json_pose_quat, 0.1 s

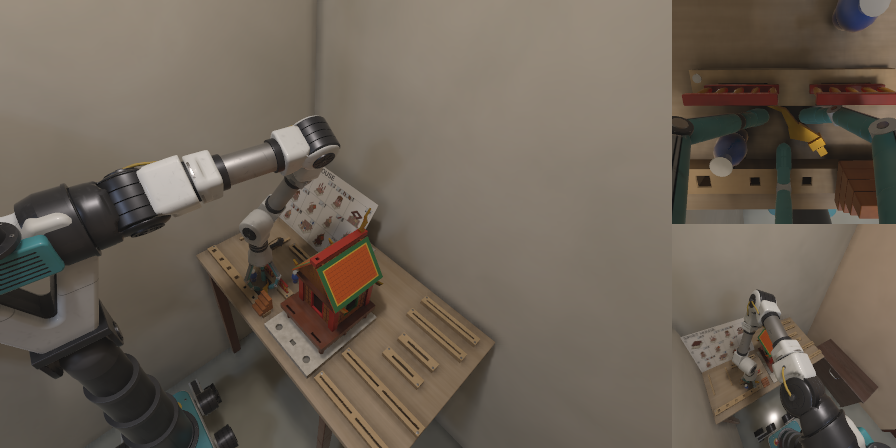R 116 -484 16, 0 0 -100, -90 44 0, 35, tips 0 -24 200, 21 12 200, -21 12 200. Base. Camera -578 -183 1037, 54 -48 -69, -61 -79 7
{"arm": {"position": [0.116, -0.484, 0.016], "rotation": [0.001, 0.530, -0.848, 0.002], "gripper": 0.035, "thumb": [0.000, -0.024, 0.200], "index": [0.021, 0.012, 0.200], "middle": [-0.021, 0.012, 0.200]}, "base": [0.000, 0.000, 0.000]}

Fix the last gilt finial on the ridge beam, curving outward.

{"arm": {"position": [0.116, -0.484, 0.010]}}
